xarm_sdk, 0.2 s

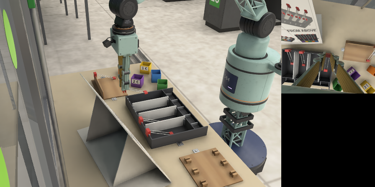R 850 160 146, 0 -1 -100, 0 -100 1, 21. Camera 1158 1164 754, -30 -79 -53, -94 35 1
arm.set_servo_cartesian([850.0, 160.5, 146.0, 179.3, -0.2, -0.2])
arm.set_gripper_position(100)

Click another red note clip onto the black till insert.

arm.set_servo_cartesian([836.2, 210.6, 141.0, 179.9, 0.1, -0.2])
arm.set_gripper_position(0)
